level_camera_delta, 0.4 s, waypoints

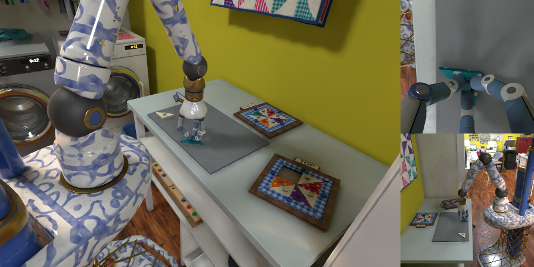R -7 487 682, -1 100 0, 97 1 24, 9, tips 0 -12 146, 11 7 146, -11 6 146. Base. Camera 520, 2 57 82, 100 -4 0

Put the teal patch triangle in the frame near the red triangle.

R508465496500501499491t500506497i493495496m506497497 B500500500
